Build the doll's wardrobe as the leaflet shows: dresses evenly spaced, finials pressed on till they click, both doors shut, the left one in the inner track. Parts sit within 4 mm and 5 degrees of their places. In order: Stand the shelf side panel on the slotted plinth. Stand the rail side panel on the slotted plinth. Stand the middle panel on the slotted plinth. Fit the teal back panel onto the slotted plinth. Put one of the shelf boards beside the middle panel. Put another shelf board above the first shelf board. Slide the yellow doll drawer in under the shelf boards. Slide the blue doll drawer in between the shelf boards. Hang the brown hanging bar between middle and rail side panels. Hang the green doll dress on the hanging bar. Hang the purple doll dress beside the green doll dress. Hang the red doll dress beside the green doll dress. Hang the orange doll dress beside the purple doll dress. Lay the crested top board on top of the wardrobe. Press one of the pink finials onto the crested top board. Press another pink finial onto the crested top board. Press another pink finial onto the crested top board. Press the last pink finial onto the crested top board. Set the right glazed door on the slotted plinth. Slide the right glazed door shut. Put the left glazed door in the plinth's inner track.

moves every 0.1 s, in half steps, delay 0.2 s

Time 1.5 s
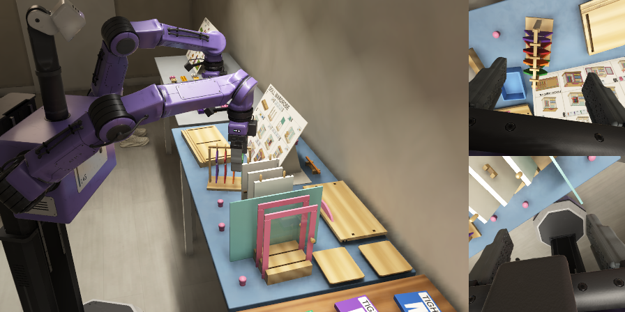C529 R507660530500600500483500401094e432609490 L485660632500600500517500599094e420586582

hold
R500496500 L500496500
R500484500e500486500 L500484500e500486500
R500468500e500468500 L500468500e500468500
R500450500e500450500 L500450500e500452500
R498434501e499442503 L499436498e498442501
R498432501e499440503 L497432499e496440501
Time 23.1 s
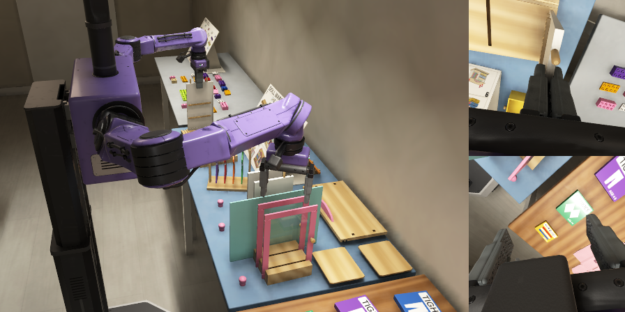C529 R533657481500600500597500474094e470599426 L463682735499600500466500594008e402623679

hold
L500502500
hold
hold
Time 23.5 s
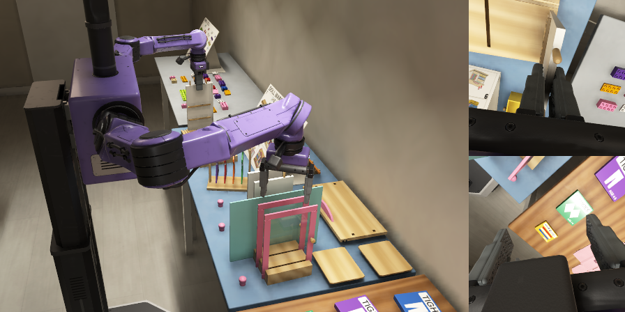C529 R533657480500600500597500474094e470599426 L463684735499600500466500594013e401623679

L500480500
L500462500
L502440499
L501428496
L508426478
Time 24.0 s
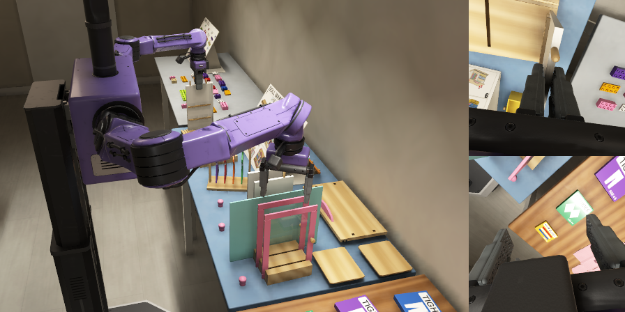C529 R533657481500600500597500474094e470599426 L463682735500600500466500594013e401623679

L515430457
L532438420
L543444384500500500516
L555456355
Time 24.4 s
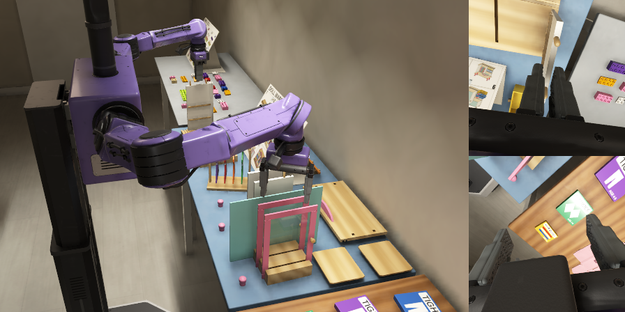C529 R533657481500600500597500474094e470599426 L464671732500600500466500594013e400621679

L559468337
L560484328
L561496323
L561504323
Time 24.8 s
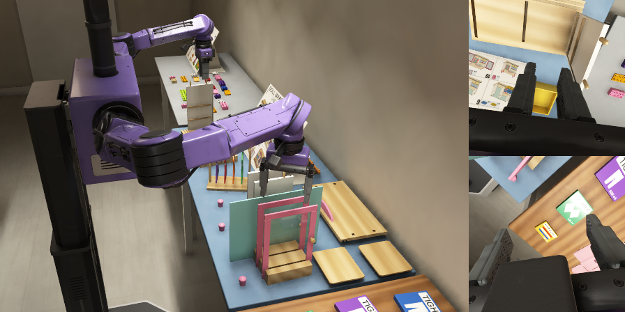C529 R533657480500600500597500474094e470599426 L472663713500600501466499594029e396620678

L560508321
Re502500499 L558510320e556512502
L558512320
L555512319
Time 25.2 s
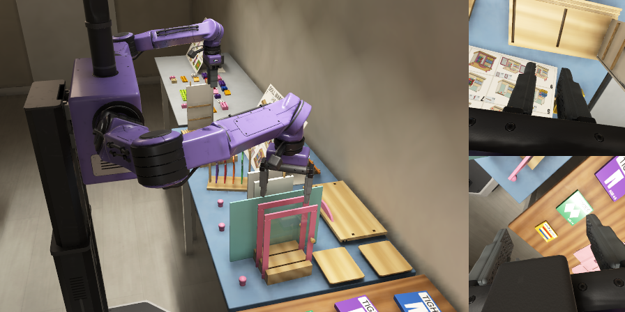C529 R533657480500600500597500474094e470599426 L482663687500600501466499594029e399620679

L556512321
L556510321e605514486
Re500498500 L554508321498502501500e617516477
L554506321e625516464
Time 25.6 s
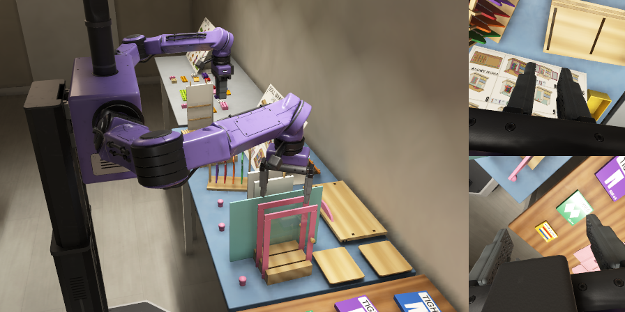C529 R533657480500600500597500474094e470599426 L491665659500600501466499594029e411622679

L553506320e628510455
L554508321e632508441
L554510321e629502431
L554508321499502498500e628500417
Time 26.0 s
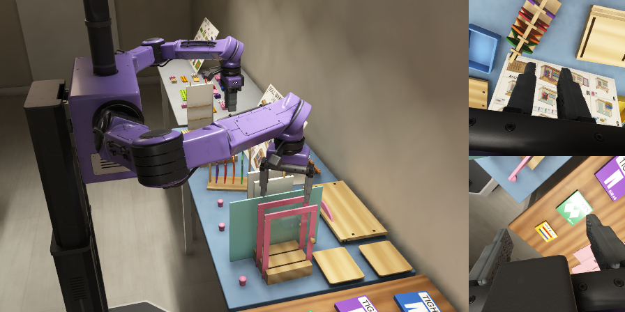C529 R534657480500600500597500474094e470599426 L500666632499600501467499594029e430624674

L554508321e624498403
L554510321e617498391
L554510321497502499500e609498379
L554512321e599500367
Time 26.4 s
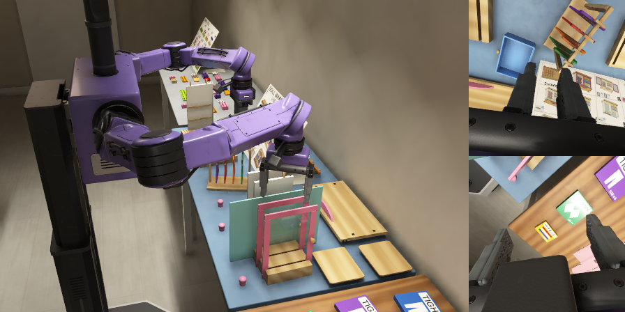C529 R534657480500600500597500474094e470599426 L509667604499600501468499595029e451624663

L554512321e587504357
L554512323499502498500e575502346
L554512323e561502336
L553510326e546500328
